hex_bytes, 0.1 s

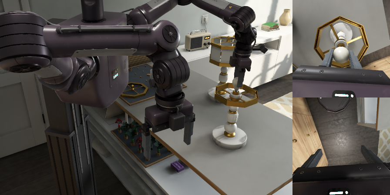R 52 473 606, 0 100 0, 88 0 47, 110. L 389 549 1140, 0 100 0, 1 0 -100, 42. Base. Camera 1594, 0 48 88, 100 1 0

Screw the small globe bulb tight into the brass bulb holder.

8008008008008008000008008008008007FFAA0B4D800800800
